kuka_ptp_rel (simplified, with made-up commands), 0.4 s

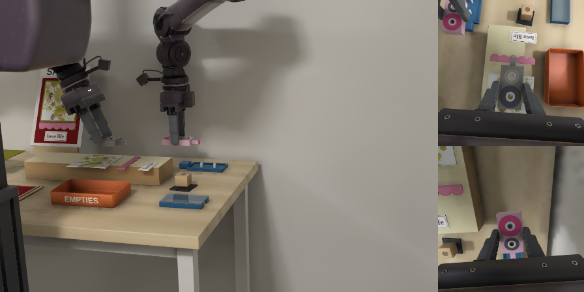R joints 86 23 -108 83 -70 -2 51, 503 -98 881, 0 0 -100, 99 16 0, 39. L joints 48 43 -69 120 -70 -24 68, 355 26 910, 6 -42 -91, -99 -13 0, 39. Torso joints 789. Base. Camera -825 -788 1223, 89 39 -24, 39 -92 -3

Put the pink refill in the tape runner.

R: PTP_REL {A1 0.41, A2 7.58, A3 -1.44, A4 1.28, A5 1.78, A6 0.47, A7 -4.93}
R: GRIP(35.1)
L: PTP_REL {A1 0.13, A2 -0.01, A3 0.09, A4 0.05, A5 -0.19, A6 0.14, A7 0.17}
L: GRIP(35.9)
SET_torso({t1 -1.2})
